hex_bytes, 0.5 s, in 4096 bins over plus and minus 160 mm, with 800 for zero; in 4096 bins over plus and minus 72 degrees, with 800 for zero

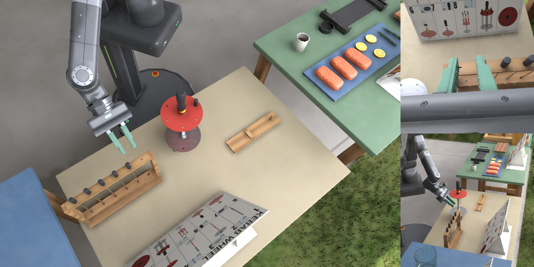R -186 717 312, 45 66 -60, -80 1 -59, 24. Base. Camera 1000, 3 89 45, 100 -3 0

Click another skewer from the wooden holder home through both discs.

67D923A357FB80B806C78800800800
